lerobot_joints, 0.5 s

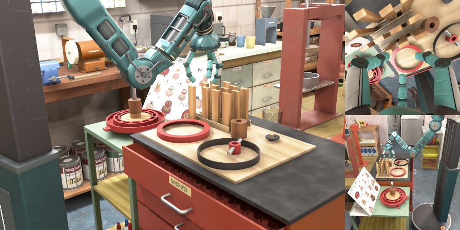R joints 26 28 111 28 -106 151, 496 -149 189, 0 1 -100, -95 -32 -1, 66, tips 0 -41 152, 36 21 153, -36 21 152. Torso joints 834. Base. Camera -541 -871 481, 73 61 -32, 63 -77 -4
{"j1.pos": 26.4, "j2.pos": 27.5, "j3.pos": 110.9, "j4.pos": 28.5, "j5.pos": -105.6, "j6.pos": 151.0, "grip.pos": 45, "thumb_x.pos": 0.0, "thumb_y.pos": -41.1, "thumb_z.pos": 152.1, "index_x.pos": 35.8, "index_y.pos": 20.7, "index_z.pos": 152.6, "middle_x.pos": -36.0, "middle_y.pos": 20.8, "middle_z.pos": 152.5, "t1.pos": 834.0, "forward.pos": 0.0, "left.pos": 0.0, "turn_left.pos": 0.0}

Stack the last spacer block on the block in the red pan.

{"j1.pos": 38.7, "j2.pos": 31.6, "j3.pos": 96.6, "j4.pos": 27.3, "j5.pos": -96.6, "j6.pos": 146.2, "grip.pos": 45, "thumb_x.pos": 0.0, "thumb_y.pos": -41.2, "thumb_z.pos": 152.1, "index_x.pos": 34.9, "index_y.pos": 20.5, "index_z.pos": 152.5, "middle_x.pos": -36.4, "middle_y.pos": 20.4, "middle_z.pos": 152.4, "t1.pos": 833.9, "forward.pos": 0.0, "left.pos": 0.0, "turn_left.pos": 0.0}
